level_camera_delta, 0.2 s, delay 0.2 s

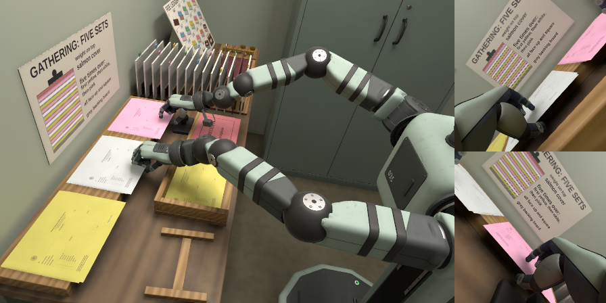R -130 572 845, -49 87 7, -86 -49 13, 16, tips 13 19 105, 13 59 105, 5 36 63, -8 34 56. L -163 572 618, -50 87 8, 86 50 -12, 16, tips 13 -19 104, 13 -59 105, 5 -37 62, -8 -34 55. Base. Camera 610, 7 63 78, 99 -11 0

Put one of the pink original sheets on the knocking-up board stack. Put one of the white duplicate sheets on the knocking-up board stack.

R496495501t500500500i500500500m500501500r500500500 L495494501500500500501t500500500i500501500m500500500r500500500 B500500500
